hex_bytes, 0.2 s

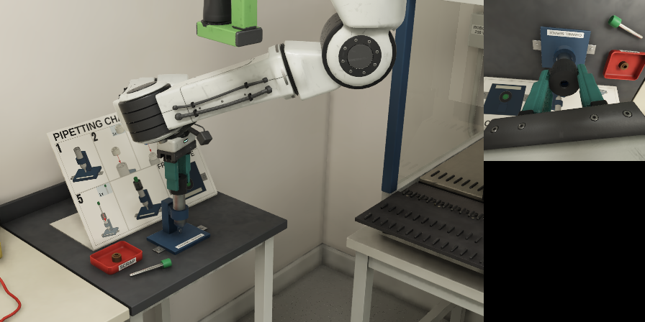R -151 680 1448, 0 100 0, -46 0 -89, 39. Base. Camera 840, 0 40 92, 100 0 0

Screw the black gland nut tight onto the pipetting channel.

8008008008007FFD55B12800800800
